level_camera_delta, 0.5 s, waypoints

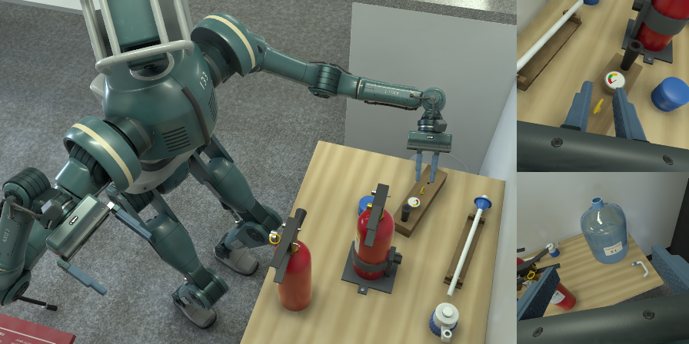R -312 834 451, 76 44 -47, -54 2 -84, 110. L 339 1216 869, -17 57 -80, -97 4 23, 25. Base. Camera 1321, -7 80 60, 100 9 0

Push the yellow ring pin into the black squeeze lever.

R500500500 L498542491501498504500 B500500500
